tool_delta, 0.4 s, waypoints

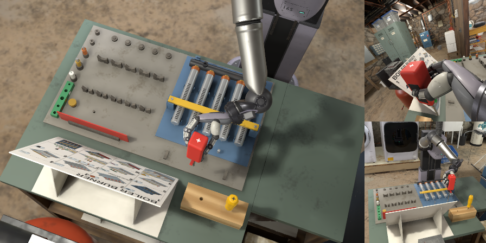R 64 1060 380, -41 36 -84, -90 0 44, 36, tips 12 11 104, 18 59 106, 4 60 105, -10 61 101. Base. Camera 1344, 2 92 39, 100 -3 0

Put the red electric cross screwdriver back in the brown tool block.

R507440567512500495485t503531492i500486496m501487495r500498500 B500500500
